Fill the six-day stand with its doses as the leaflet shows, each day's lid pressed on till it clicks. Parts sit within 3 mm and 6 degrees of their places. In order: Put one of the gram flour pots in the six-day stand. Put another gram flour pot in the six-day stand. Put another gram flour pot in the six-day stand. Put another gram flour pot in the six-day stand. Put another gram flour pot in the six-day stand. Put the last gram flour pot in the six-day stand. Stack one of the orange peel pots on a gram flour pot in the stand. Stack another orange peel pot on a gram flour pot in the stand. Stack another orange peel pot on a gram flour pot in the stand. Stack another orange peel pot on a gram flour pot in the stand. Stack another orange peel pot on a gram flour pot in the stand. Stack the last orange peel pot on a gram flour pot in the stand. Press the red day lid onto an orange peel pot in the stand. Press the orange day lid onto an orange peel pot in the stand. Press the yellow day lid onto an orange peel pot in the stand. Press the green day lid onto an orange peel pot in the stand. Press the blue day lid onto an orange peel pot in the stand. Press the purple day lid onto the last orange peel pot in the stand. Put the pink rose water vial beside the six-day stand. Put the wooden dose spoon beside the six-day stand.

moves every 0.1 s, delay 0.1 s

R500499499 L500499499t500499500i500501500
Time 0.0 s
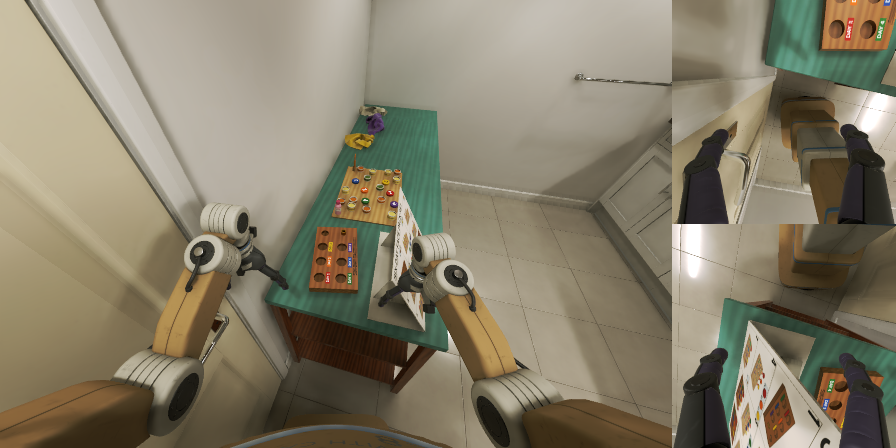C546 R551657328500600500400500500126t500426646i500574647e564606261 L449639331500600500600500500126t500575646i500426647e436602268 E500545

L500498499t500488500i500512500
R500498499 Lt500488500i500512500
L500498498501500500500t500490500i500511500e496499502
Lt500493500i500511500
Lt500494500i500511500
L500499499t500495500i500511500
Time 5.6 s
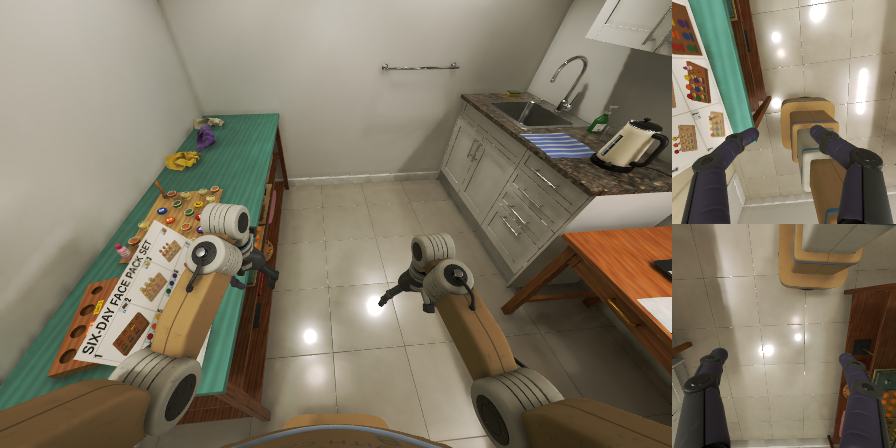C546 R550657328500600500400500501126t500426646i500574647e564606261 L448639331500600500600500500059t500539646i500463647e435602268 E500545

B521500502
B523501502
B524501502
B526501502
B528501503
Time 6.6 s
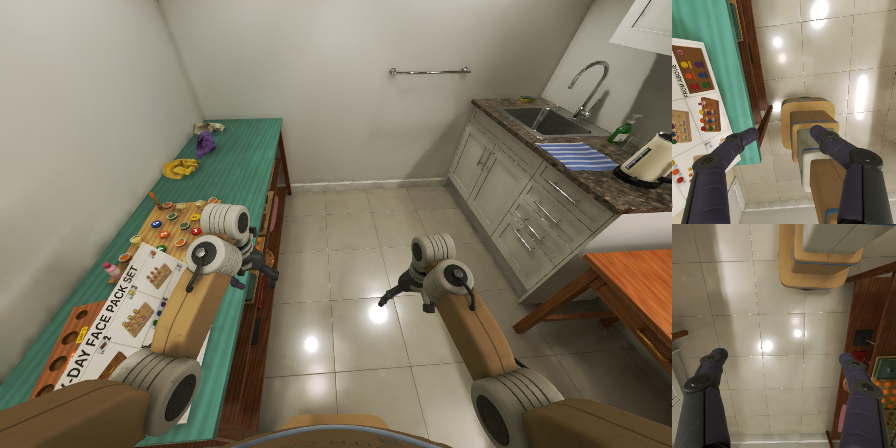C546 R551657328500600500400500501126t500426646i500574647e564606261 L448639331500600500600500500059t500539646i500463647e435602268 E500545

B538501503
B539501503
B542501504
B542501504
B544501504
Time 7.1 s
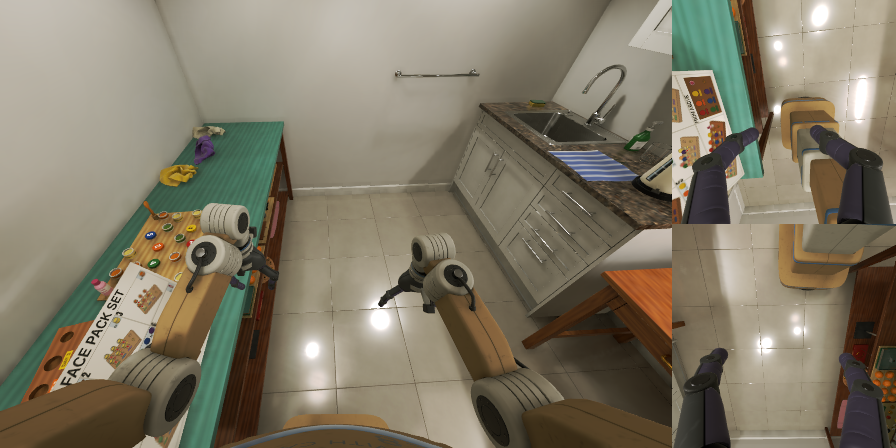C546 R551657328500600500400500501126t500426646i500574647e564606261 L449639331500600500600500500059t500539646i500463647e435603268 E500545

B543502504
B545502504
B545501504
B546501504
B546502504
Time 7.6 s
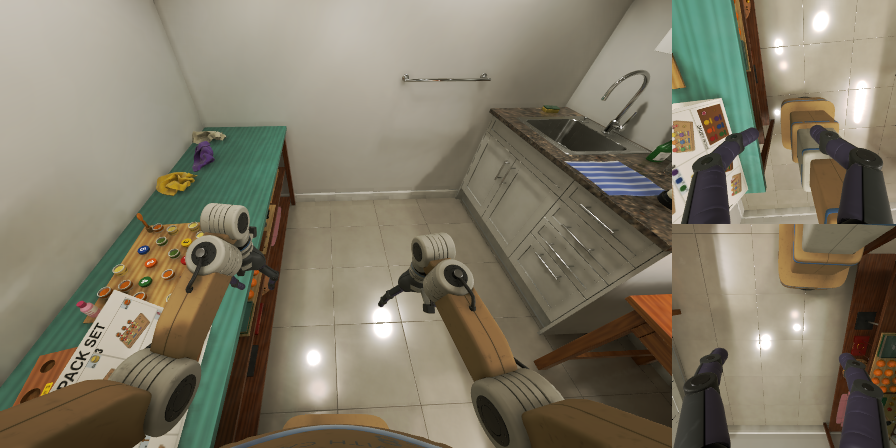C546 R551657328500600500400500501126t500426646i500574647e564606261 L449639331500600501600500500059t500539646i500463647e435603268 E500545

B546502504
B547501504
B548501504
B547501504
B548501504
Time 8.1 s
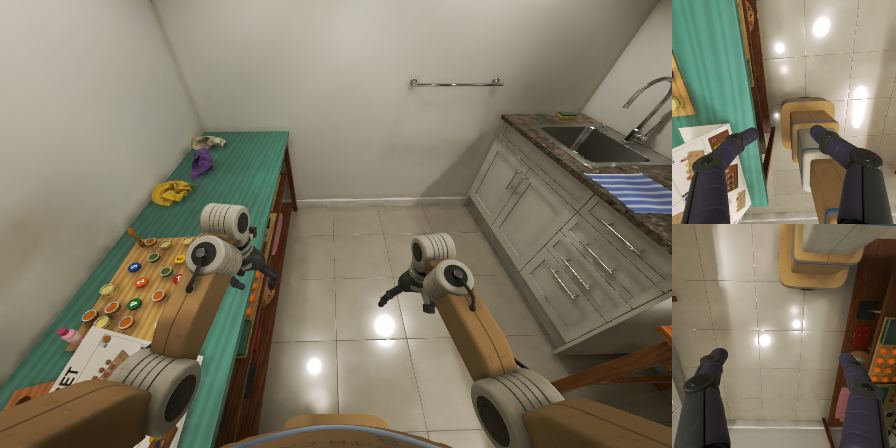C546 R551657328500600500400500501126t500426646i500574647e564606261 L449639331500600500600500500059t500539646i500463647e435603268 E500545

B547502504
B546502504
B547501504
B547501504
B546502504
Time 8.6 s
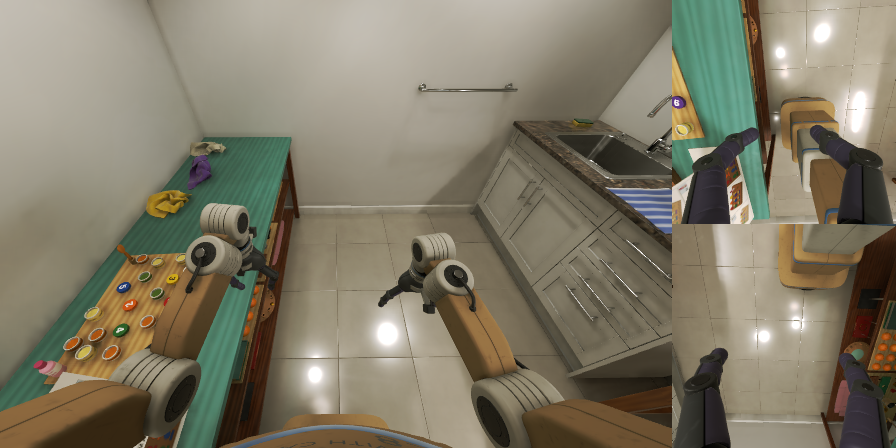C546 R551657328500600500400500501126t500426646i500574647e564606261 L449639331500600501600500500059t500539646i500463647e435603268 E500545

B545502504
B543501504
B543501504
B543501504
B540501503
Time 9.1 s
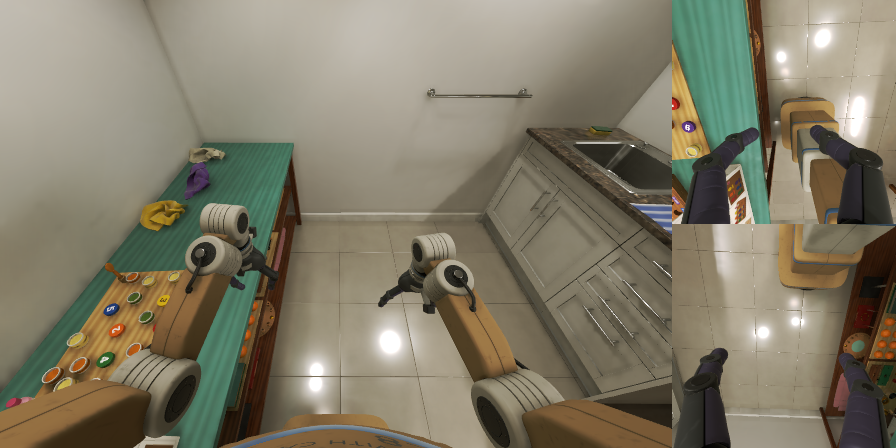C546 R550657328500600500400500501126t500426646i500574647e564606261 L449639331500600501600500500059t500539646i500463647e435603268 E500545

B538501503
B538501503
B537501503
B535501503
B533501503
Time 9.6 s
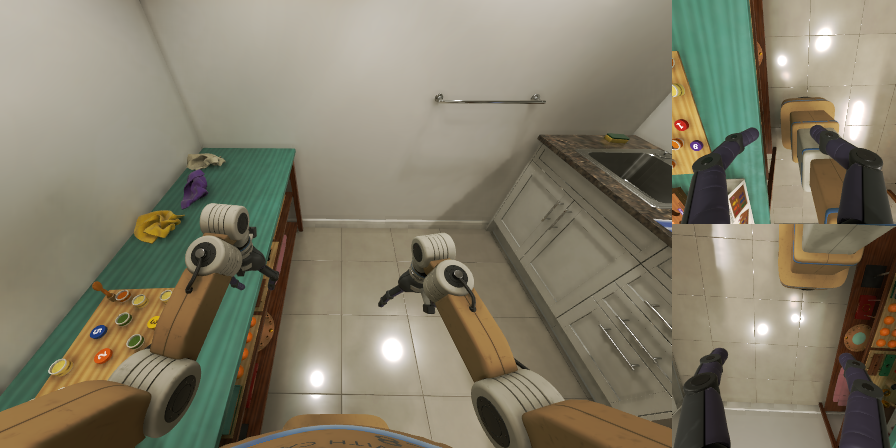C546 R551657328500600500400500501126t500426646i500574647e564606261 L449639331500600501600500500059t500539646i500463647e435603268 E500545

B532501503
B530501503
B528501503
B526501502
B524501502
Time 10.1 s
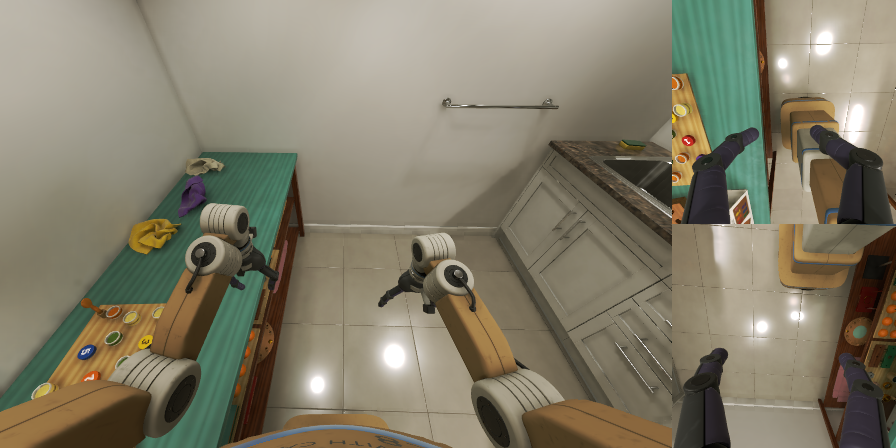C546 R550657327500600500400500501126t500426646i500574647e564606261 L449639331500600500600500500059t500539646i500463647e435603267 E500545

B522501502
B520501502
B518500501
B516500501
B513500501
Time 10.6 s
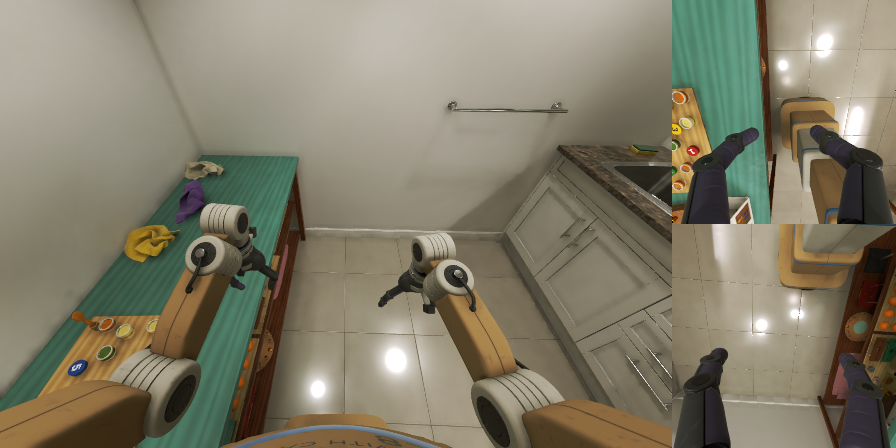C546 R551657328500600500400500501126t500426646i500574647e564606261 L449639331500600500600500500059t500539646i500463647e435603267 E500545

B511501501
B509501501
B507500501
B504500500
hold
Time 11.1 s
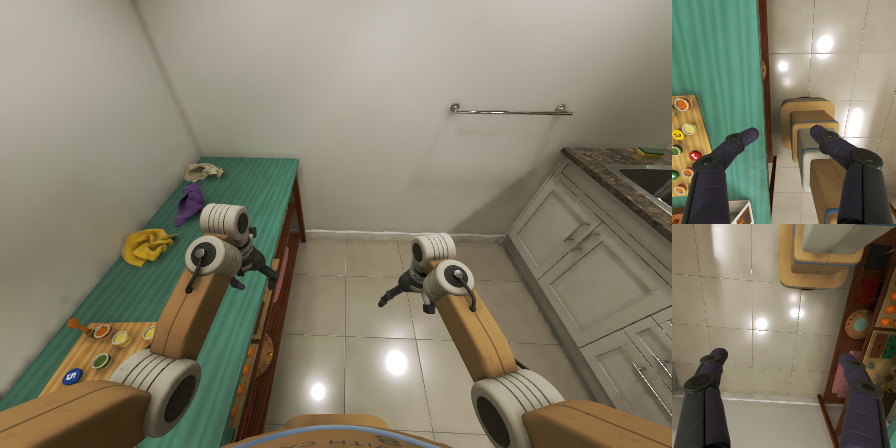C546 R551657327500600500400500501126t500426646i500574647e564606261 L449639331500600500600500500059t500539646i500463647e435603267 E500545

hold
hold
hold
hold
B500502500
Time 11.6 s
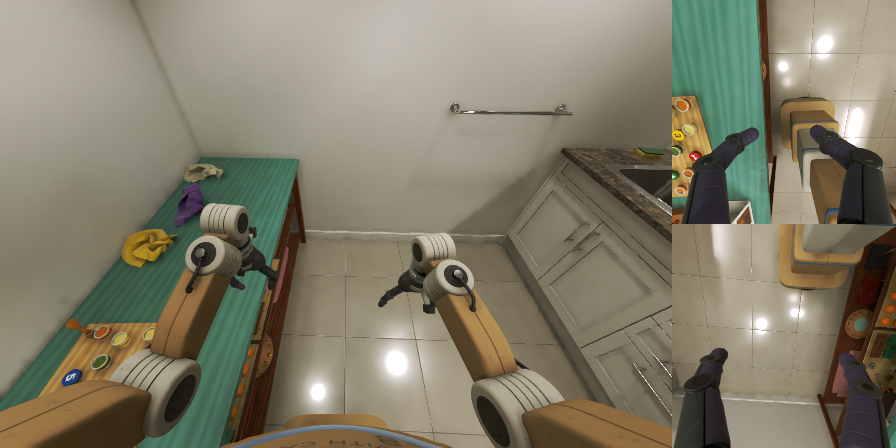C546 R551657328500600500400500501126t500426646i500574647e564606261 L449639331500600501600500500059t500539646i500463647e435603268 E500545

B498511500
B497520500
B497522500
B498513500
hold
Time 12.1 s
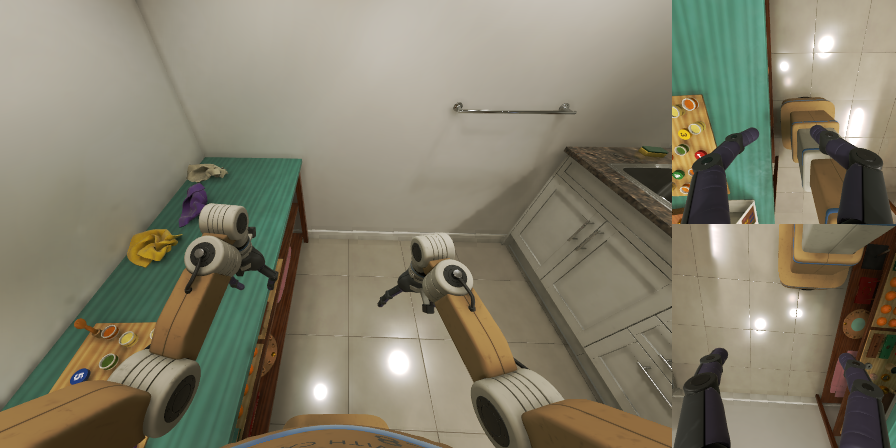C546 R550657328500600500400500501126t500426646i500574647e564606261 L448639331500600501600500500059t500539646i500463647e435603268 E500545

hold
hold
hold
hold
hold
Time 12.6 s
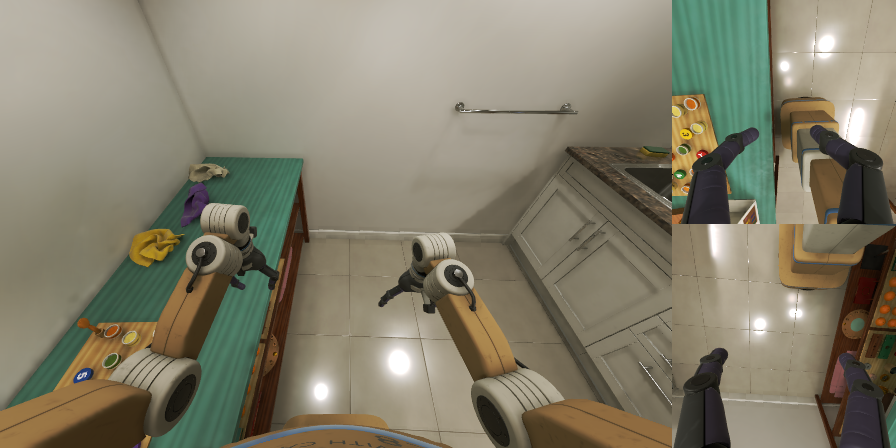C546 R550658328500600500400500501126t500426646i500574647e563606261 L448639331500600500600500500059t500539646i500463647e434603268 E500545

hold
hold
hold
E505501
E525503
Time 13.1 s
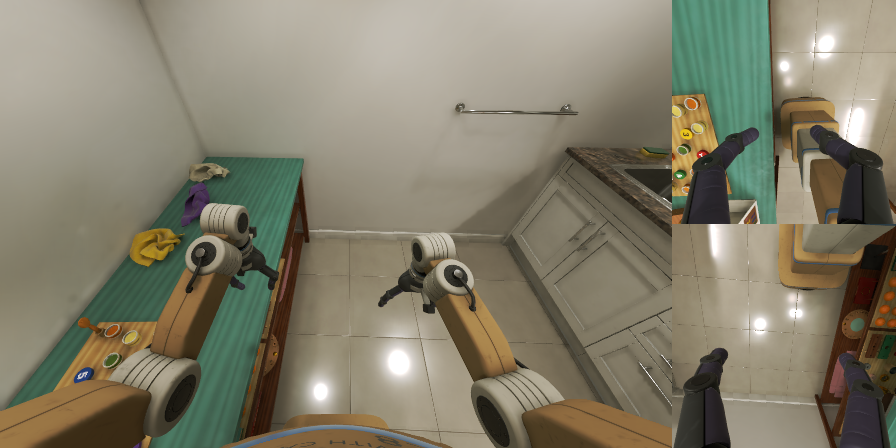C546 R550657328500600500400500501126t500426646i500574647e564606261 L448639331500600500600500500059t500539646i500463647e435603268 E500545

E556507
E591511
E617514
E629515
E624514
